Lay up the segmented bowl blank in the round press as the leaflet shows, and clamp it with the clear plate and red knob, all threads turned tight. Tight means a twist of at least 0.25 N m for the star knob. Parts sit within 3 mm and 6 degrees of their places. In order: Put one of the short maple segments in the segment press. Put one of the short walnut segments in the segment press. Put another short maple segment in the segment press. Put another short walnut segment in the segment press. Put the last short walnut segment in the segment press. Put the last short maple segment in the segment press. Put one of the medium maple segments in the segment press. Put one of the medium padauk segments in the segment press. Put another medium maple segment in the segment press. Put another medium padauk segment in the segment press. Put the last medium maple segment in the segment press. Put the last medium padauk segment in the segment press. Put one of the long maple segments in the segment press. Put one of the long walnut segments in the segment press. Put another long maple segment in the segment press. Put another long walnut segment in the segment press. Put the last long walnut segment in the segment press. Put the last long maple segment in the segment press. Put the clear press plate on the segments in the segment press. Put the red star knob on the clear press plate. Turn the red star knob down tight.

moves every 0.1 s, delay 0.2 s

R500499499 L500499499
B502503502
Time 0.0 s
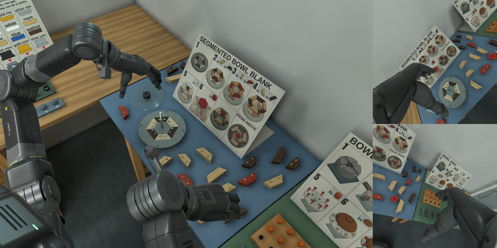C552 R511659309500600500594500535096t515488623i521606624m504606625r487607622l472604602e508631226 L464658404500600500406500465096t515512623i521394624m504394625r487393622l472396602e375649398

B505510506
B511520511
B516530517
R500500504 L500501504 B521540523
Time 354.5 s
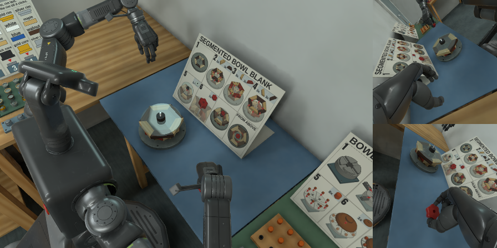C552 R512713353500600500493500600022t515521624i515573625m507544564r490541557l479541552e511674252 L458692488499600501442499581048t515485625i523422626m506421626r490460566l479461560e379661479

R483487537e528489542
R483487536t502514497r500501499
R482487536
R481488535
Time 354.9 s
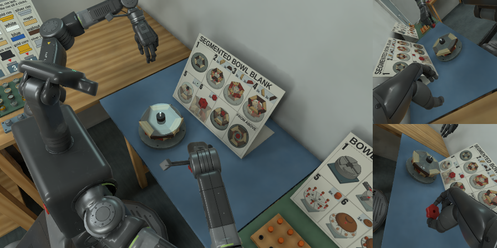C552 R505707368500600500493500600022t515521624i515573625m507545563r490542557l478542551e523670268 L458693489499600501442499581048t515485625i523422626m506421626r490460566l479461560e379661479

R481489534
R482489534
R483488534
R483488535e504485545
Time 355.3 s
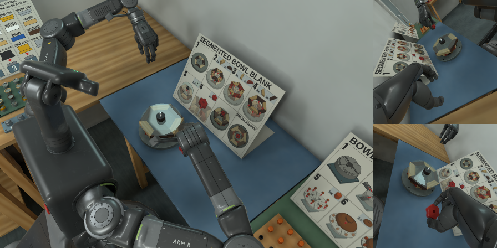C552 R498702383500600500493500600022t516521624i515573625m507545563r490543556l478542551e531665288 L458693489499600501442499581048t515485625i523422626m506421626r490460566l479461560e379661480

R482488534
R481488534
R480491534
R480492534
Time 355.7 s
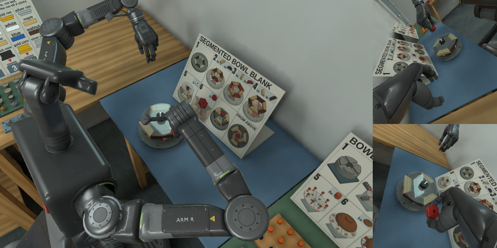C552 R491697398500600500493500600022t516521624i515573625m507545563r490543556l478542551e533659307 L458692489500600501442499581048t515485625i523422626m506421626r490460566l479461560e378660479

R480496530e493491538
R482499526
R484501521
R486502518 L500497498500500500500
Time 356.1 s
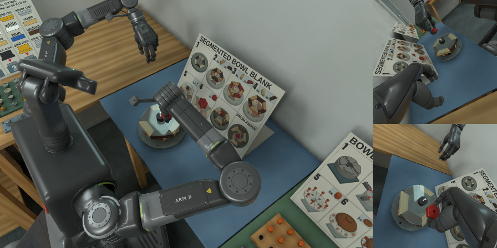C552 R482695412500600500493500600022t516521624i515573625m507545563r490543556l478542551e531655325 L458693489499600501442499581048t515485625i523422626m506421626r490460566l479461560e379660479

R490506512t500514497
R495508506 L500499499
R498507501
R499504499
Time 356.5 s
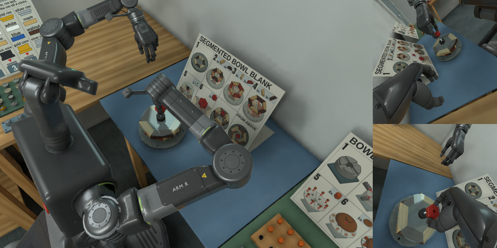C552 R476697421500600500493500600022t516521624i515573625m507545563r490543556l478542551e528655335 L457693489499600501442499581048t515485625i523422626m506421626r490460566l479461560e379661479

hold
hold
R500499499
hold
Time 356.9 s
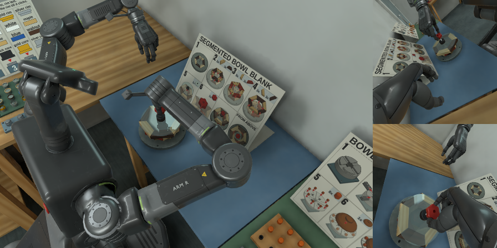C552 R475699421500600500493500600022t515522624i515573625m507545563r490543556l478542551e528656336 L458693489499600501442499581048t515485625i523422626m506421626r490460566l479461560e379661479

hold
hold
hold
R500498497
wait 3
R499500499
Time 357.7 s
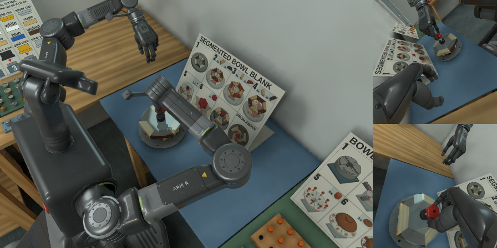C552 R476699421500600500493500600022t515522624i515573625m507545563r490543556l478542551e528656335 L458693489499600501442499581048t515485625i523422626m506421626r490460566l479461560e379661479

R498501498
hold
R499500498
R500501498
hold
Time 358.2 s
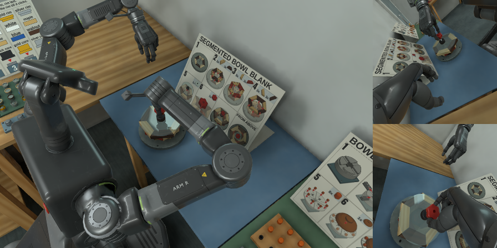C552 R475699421500600500493500600022t515522624i515573625m507545563r490543556l478542551e528656336 L458693489499600501442499581048t515485625i523422626m506421626r490460566l479461560e379661479

R500500499
R499500499
R499501499
R499501499
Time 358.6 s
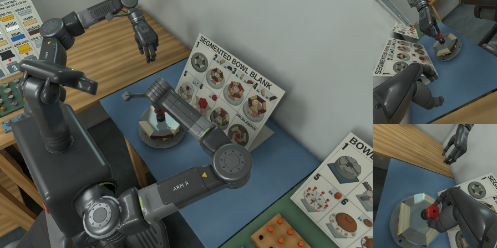C552 R475700421500600500493500600022t515522624i515573625m507545563r490543556l478542551e528657336 L458693489499600501442499581048t515485625i523422626m506421626r490460566l479461560e379661479

R500501499
R500501498
R500501498
hold
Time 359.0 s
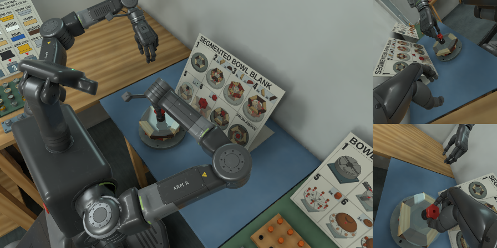C552 R475701421500600500493500600022t515522624i515573625m507545563r490543556l478542551e528657336 L458693489499600501442499581048t515485625i523422626m506421626r490460566l479461560e379661479

R499500499
R499500499
R499501499
hold
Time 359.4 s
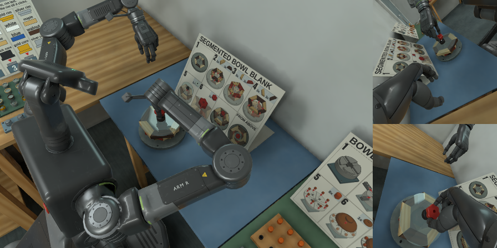C552 R475702421500600500493500600022t515522624i515573625m507545563r490543556l478542551e528658336 L458693489499600501442499581048t515485625i523422626m506421626r490460566l479461560e379661479

R500500498t501509499i501491499
Rt501506499i501494499
Rm500500501r500500501l500499501
Rm500499502r500500502
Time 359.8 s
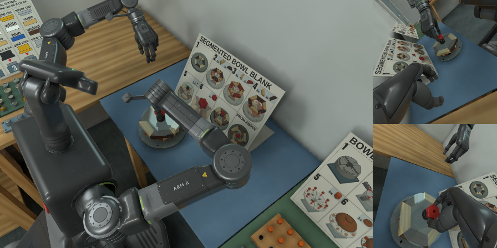C552 R475702421500600500493500600023t515521624i515573625m507545563r490543556l478542551e528658336 L458693489499600501442499581048t515485625i523422626m506421626r490460566l479461560e379661479

R500499499l501499502
hold
R500500499
R500501499
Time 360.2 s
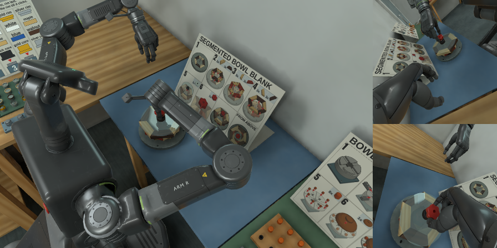C552 R475702421500600500493500600023t515521624i515574625m507544565r490542558l478541553e528658336 L458693489499600501442499581048t515485625i523422626m506421626r490460566l479461560e379661479

R501501499
R501501499
R500501499
R500499499t501508499i500493499m500500501
Rt501510499i500492499m500501500l500501499
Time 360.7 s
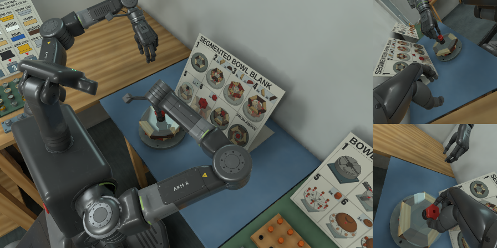C552 R475703421500600500493500600023t515521624i515573625m507544565r490543558l479541553e528658336 L457693489499600501442499581048t515485625i523422626m506421626r490460566l479461560e379661479

Ri501492499m500501499r500500499
Rr500500498l500501499
Rm500500498l500500499
hold
Rt501512498i501488498m500500501
Rt500504499i500496499r500500501l500500501
Rt500495500i500505500m500500503r500499502l500500502
Rt498496500i503505500m500500503r500499503l501500503
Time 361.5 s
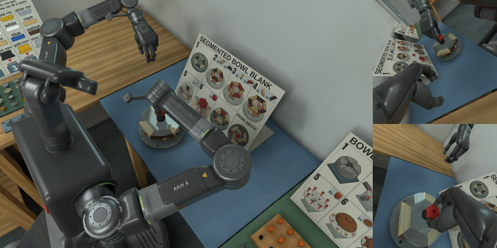C552 R475703421500600500493500600023t515521625i515573625m507545563r490542556l478541551e528658336 L458693489499600501442499581048t515485625i523422626m506421626r490460566l479461560e379661479

Rt490498500i509503500
Rt484503500i516497500m500500502r500500502
Rt482508500i517492500m500500502r500500502l500499501
Rt488509500i511491500l500499501
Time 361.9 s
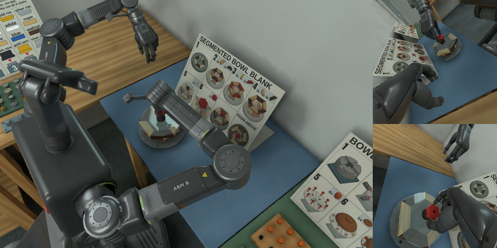C552 R475703421500600500493500600029t512517625i519577625m507545567r490541559l479541554e528658336 L458693489499600501442499581048t515485625i523422626m506421626r490460566l479461560e379661479

Rt498510500i502490499l500500501
Rt506512500i495489498m500500501r500500501l500500501
Rt509512500i493489498
Rt510508501i495493499m500500501
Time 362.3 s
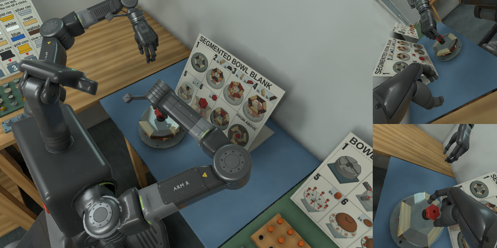C552 R475703421500600500493500600015t495526625i535567625m507545569r490541561l479541555e528658336 L458693489499600501442499581048t515485625i523422626m506421626r490460566l479461560e379661479

Rt510507500i494493498r500500501
Rt511506500i493494498m500500501l500500501
Rt513507499i492494498
Rt513507498i491494497
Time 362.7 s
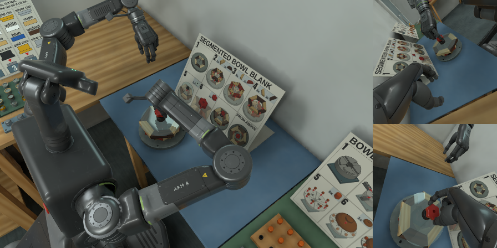C552 R475703421500600500493500600013t498527625i532565625m507545570r490541562l478540556e528658336 L458693489499600501442499581048t515485625i523422626m506421626r490460566l479461560e379661479

Rt514508498i491493498
Rt514510498i491492498
Rt513511498i493491498
hold
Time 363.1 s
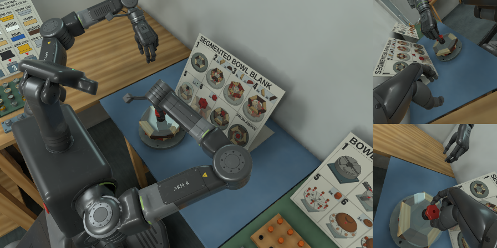C552 R475703421500600500493500600020t506522625i523570625m507545571r490541563l478540557e528659336 L458693489499600501442499581048t515485625i523422626m506421626r490460566l479461560e379661479

Rt504499499i497502500
Rt503496499i499506500
Rt501496500
Rt494497500i506503500
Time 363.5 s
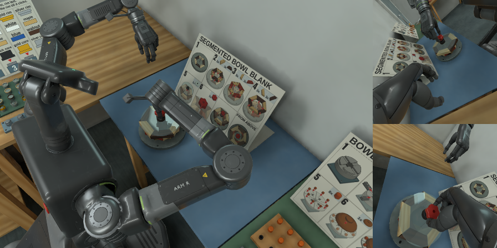C552 R476703421500600500493500600023t516520625i514572625m507545571r490541563l478540557e528659336 L458693489499600501442499581048t515485625i523422626m506421626r490460566l479461560e379661479

Rt485501500i514499500
Rt480507500i519494500
Rt483509500i516492500
Rt493510500i507491500
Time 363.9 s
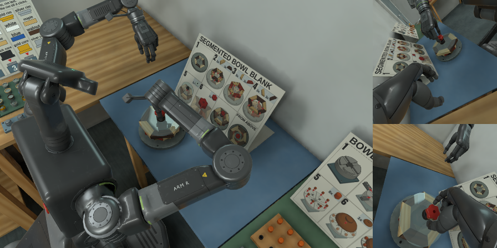C552 R475703421500600500493500600029t510517625i521577625m507545571r490541563l478540557e528658336 L457693489499600501442499581048t515485625i523422626m506421626r490460566l479461560e379661479

Rt503512500i498489499
Rt508513500i493487498
Rt511509501i494491498
Rt510508500i494493498
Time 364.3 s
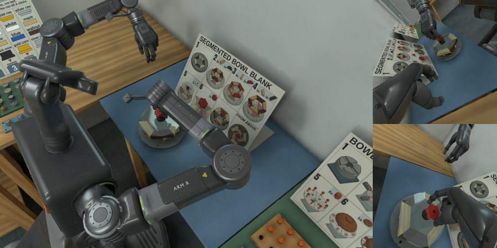C552 R475703421500600500493500600016t495525625i536568626m507545571r490541563l478540557e528658336 L458693489499600501442499581048t515485625i523422626m506421626r490460566l479461560e379661479

Rt511507500i493494498
Rt512507499i492494497
Rt513508498i491494497
Rt514508498i491493497
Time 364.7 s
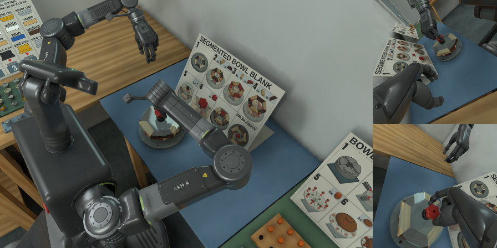C552 R475703421500600500493500600014t499526625i531566626m507545571r490541563l478540557e528658336 L458693489499600501442499581048t515485625i523422626m506421626r490460566l479461560e379661479

Rt514510498i491492498
Rt513511498i492491498
Rt511512497
Rt505500499i496502500
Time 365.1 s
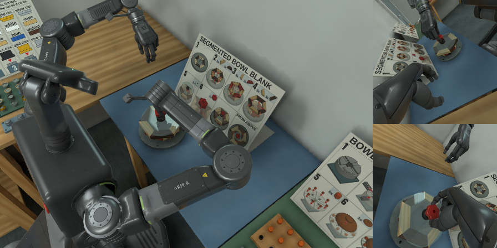C552 R475703421500600500493500600020t507522625i522570625m507545571r490541563l478540557e528659336 L458693489499600501442499581048t515485625i523422626m506421626r490460566l479461560e379661479

Rt503497499i498504500
Rt502495500i499505500
Rt497497500i502504500
Rt488499500i511501500
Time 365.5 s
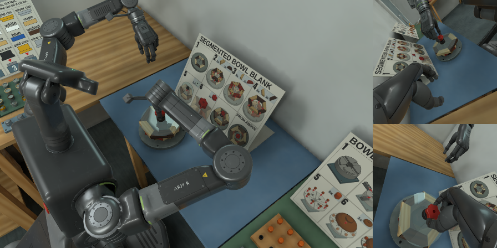C552 R475703421500600500493500600025t516519625i514574625m507545571r490541563l478540557e528658336 L458693489499600501442499581048t515485625i523422626m506421626r490460566l479461560e379661479

Rt481505500i518496500
Rt481508500i519492500
Rt489510500i511491500
Rt499511500i501490499
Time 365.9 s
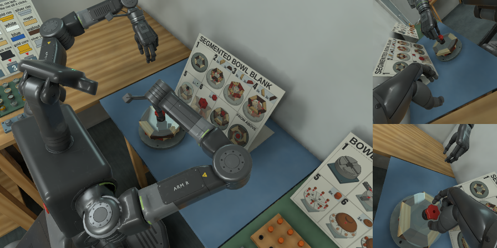C552 R475703421500600500493500600028t506518625i525576626m507545571r490541563l478540557e528658336 L458693489499600501442499581048t515485625i523422626m506421626r490460566l479461560e379661479

Rt507513500i494488498
Rt509512500i493488498
Rt510508500i494492498
Rt511507500i494493498
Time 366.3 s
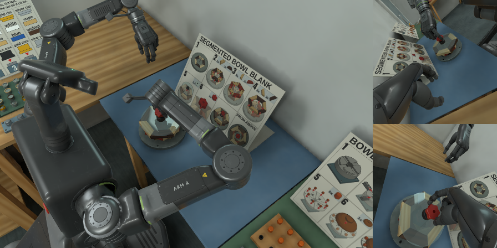C552 R475703421500600500493500600013t495527625i534565625m507545571r490541563l478540557e528658336 L458693489499600501442499581048t515485625i523422626m506421626r490460566l479461560e379661479

Rt512507499i492494497
Rt513507499i491494497
Rt514508498i491494497
Rt515509498i491492498
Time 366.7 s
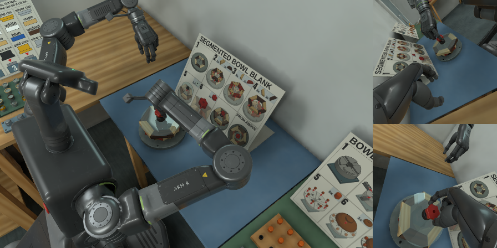C552 R475703421500600500493500600015t499525625i530567625m507545571r490541563l478540557e528659336 L458693489499600501442499581048t515485625i523422626m506421626r490460566l479461560e379661479

Rt514511498i492491498
Rt512512498i493490498
Rt509513497
Rt504498499i497502500
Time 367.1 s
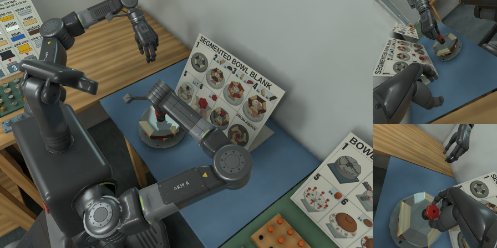C552 R476703421500600500493500600022t511521625i519572625m507545571r490541563l478540557e528659336 L458693489499600501442499581048t515485625i523422626m506421626r490460566l479461560e379661479

Rt503495499i499505500
Rt500496500i500505500
Rt492498500i507503500
Rt483503500i516498500
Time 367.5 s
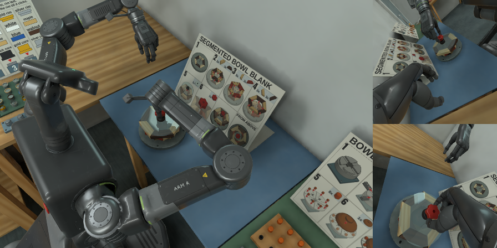C552 R475703421500600500493500600026t517518624i514574625m507545571r490541563l478540557e528658336 L458693489499600501442499581048t515485625i523422626m506421626r490460566l479461560e379661479

Rt480507500i520493500
Rt485509500i514491500
Rt495510500i505490499
Rt504512500i496489499
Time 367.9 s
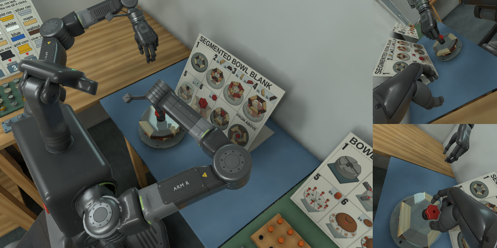C552 R475703421500600500493500600025t501519625i530574625m507545571r490541563l478540557e528658336 L458693489499600501442499581048t515485625i523422626m506421626r490460566l479461560e379661479

Rt508513500i493488498
Rt510509500i494492498
Rt510507500i494493498
Rt511507500i493494498
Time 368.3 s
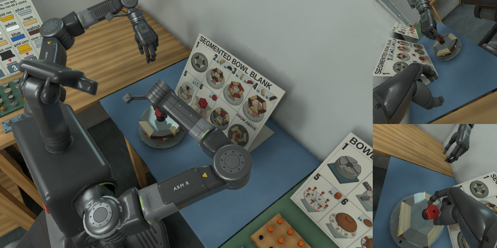C552 R475703421500600500493500600011t496528625i533565625m507545571r490541563l478540557e528658336 L458693489499600501442499581048t515485625i523422626m506421626r490460566l479461560e379661479

Rt512507499i492494498
Rt514507498i492494497
Rt515508498i491493497
Rt514510498i491492498
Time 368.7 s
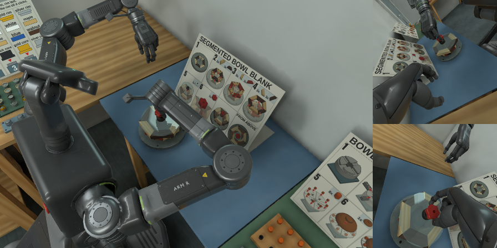C552 R475703421500600500493500600016t500525625i529567625m507545571r490541563l478540557e528658336 L458693489499600501442499581048t515485625i523422626m506421626r490460566l479461560e379661479

Rt513511498i492491498
Rt511513497
Rt506500500i497501500
Rt503497500i498504500
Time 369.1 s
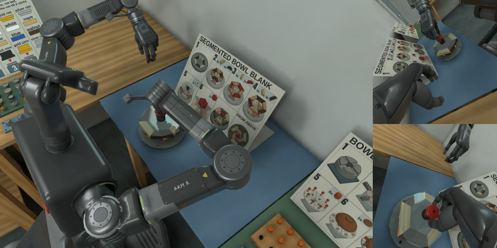C552 R475703421500600500493500600022t512521625i517572625m507545571r490541563l478540557e528659336 L458693489499600501442499581048t515485625i523422626m506421626r490460566l479461560e379661479

Rt501496500i498505500
Rt495497500i504503500
Rt487500500i513500500
Rt480505500i519495500
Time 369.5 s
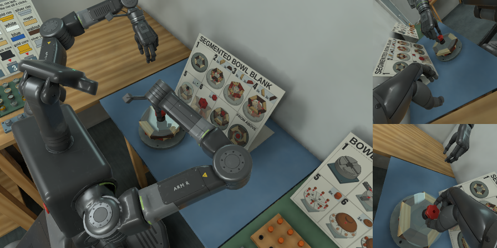C552 R475703421500600500493500600027t517518625i514576625m507545571r490541563l478540557e528658336 L457693489499600501442499581048t515485625i523422626m506421626r490460566l479461560e379661479

Rt482509499i518492500
Rt491510499i509491499
Rt501511500i499489499
Rt507512500i493488498
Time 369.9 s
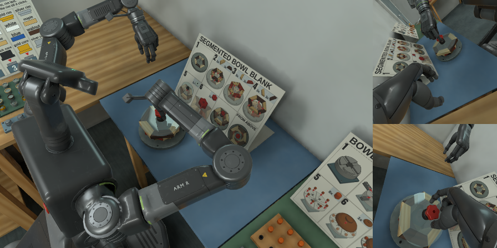C552 R475703421500600500493500600025t500519625i530574626m507545571r490541563l478540557e528658336 L458693489499600501442499581048t515485625i523422626m506421626r490460566l479461560e379661479

Rt510509500i493491498
Rt510508500
Rt511507500i494494498
Rt511507500i493494498
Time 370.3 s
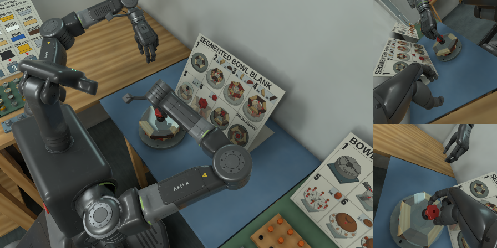C552 R475703421500600500493500600011t497528625i533565625m507545571r490541563l478540557e528658336 L458693489499600501442499581048t515485625i523422626m506421626r490460566l479461560e379661479

Rt513507499i492494498
Rt514508498i491494498
Rt515509498i491493498
Rt513510498i491492498
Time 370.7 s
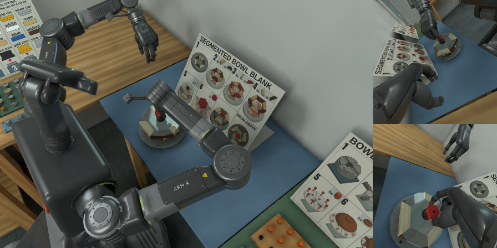C552 R475703421500600500493500600017t502525625i528568625m507545571r490541563l478540557e528658336 L458693489499600501442499581048t515485625i523422626m506421626r490460566l479461560e379661479

R499499498t512512498
Rt506500499i495502500
Rt504498499i498504500
Rt503495500i499505500
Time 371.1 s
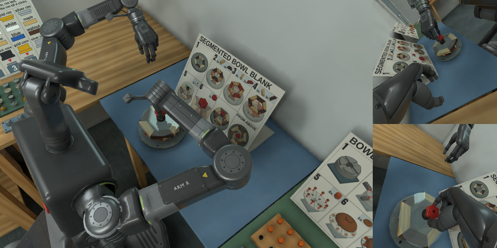C552 R475703421500600500493500600022t513521625i517571625m507545571r490541563l478540557e528659336 L458693489499600501442499581048t515485625i523422626m506421626r490460566l479461560e379661479

Rt498496500i501504500
Rt490498500i509501500
Rt482504500i517497500
Rt480508500i519492500
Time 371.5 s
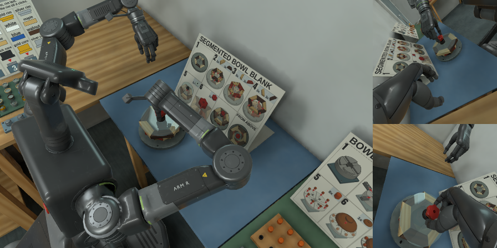C552 R475703421500600500493500600029t517517625i514577626m507545571r490541563l478540557e528658336 L457693489499600501442499581048t515485625i523422626m506421626r490460566l479461560e379661479

Rt487510499i513491499
Rt497511500i503490499
Rt505512500i495489498
Rt509512500i493488498
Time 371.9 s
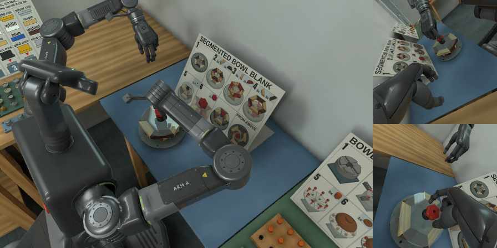C552 R475703421500600500493500600019t495523625i535570625m507545571r490541563l478540557e528658336 L458693489499600501442499581048t515485625i523422626m506421626r490460566l479461560e379661479

Rt510508500i494492498
Rt511507500i494493498
Rt512507500i493494498
Rt512507499i492494498
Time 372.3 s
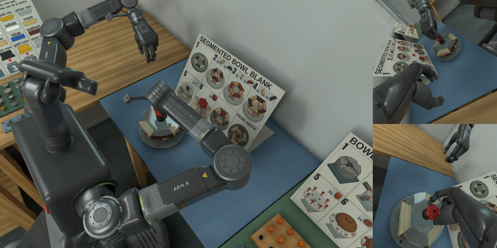C552 R475703421500600500493500600011t497528625i533564625m507545571r490541563l478540557e528658336 L458693489499600501442499581048t515485625i523422626m506421626r490460566l479461560e379661479

Rt514508498i491494497
Rt514509498i490493498
Rt514510498i491492498
Rt512511498i493491498
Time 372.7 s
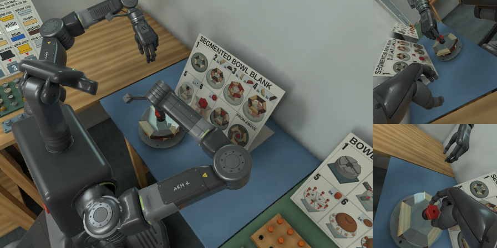C552 R475703421500600500493500600018t504523625i526569625m507545571r490541563l478540557e528659336 L458693489499600501442499581048t515485625i523422626m506421626r490460566l479461560e379661479

Rt510512497i496490498
Rt504499499i497502500
Rt502495500i498505500
Rt500495500i499505500
